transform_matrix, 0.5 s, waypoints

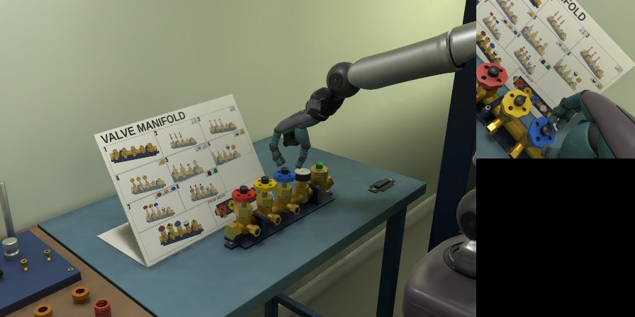R 492 82 154, 1 0 -100, 97 26 0, 30, tips 16 24 124, 24 70 125, 6 69 126, -10 40 62, -22 40 56. Base. Camera -217 966 632, 65 -65 -38, -71 -70 -1
matrix: -0.262 0.965 0.006 0.492 0.965 0.262 -0.002 0.082 -0.003 0.005 -1.000 0.154; gripper: 0.030; thumb: 0.016 0.024 0.124; index: 0.024 0.070 0.125; middle: 0.006 0.069 0.126; ring: -0.010 0.040 0.062; little: -0.022 0.040 0.056
base: 0.000 0.000 0.000

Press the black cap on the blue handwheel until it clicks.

matrix: -0.261 0.965 0.004 0.480 0.965 0.261 -0.001 0.074 -0.002 0.003 -1.000 0.143; thumb: 0.015 0.024 0.125; index: 0.024 0.069 0.125; ring: -0.010 0.040 0.065; little: -0.022 0.040 0.058
